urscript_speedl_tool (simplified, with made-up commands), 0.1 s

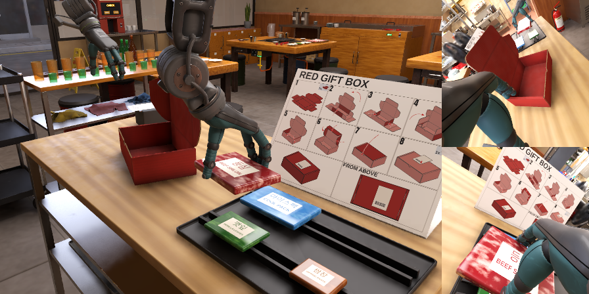R 21 301 658, 0 100 -1, 86 0 50, 96, tips 16 -10 124, 21 104 125, 4 101 126, -12 101 122. L -364 217 1177, 0 100 2, -84 -1 54, 96, tips 15 13 123, 24 -104 125, 6 -107 125, -10 -40 66. Base. Camera 1262, 0 37 93, 100 1 0

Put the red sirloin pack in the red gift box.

right: speedl(in_tool([0.173, -0.143, 0.015, 0.00, -0.01, 0.18]), a=5)
right: rq_move(35)
right: set_thumb([0.000, 0.000, 0.000])
right: set_index([0.000, 0.000, 0.000])
right: set_middle([0.000, 0.000, 0.000])
right: set_ring([0.000, 0.000, 0.000])
left: speedl(in_tool([0.000, 0.000, 0.000, 0.00, 0.00, 0.00]), a=5)
left: rq_move(0)
left: set_thumb([0.000, 0.000, 0.000])
left: set_index([0.000, 0.000, 0.000])
left: set_middle([0.000, 0.000, 0.000])
left: set_ring([0.000, 0.000, 0.000])
set_base([0.000, 0.000, 0.00])
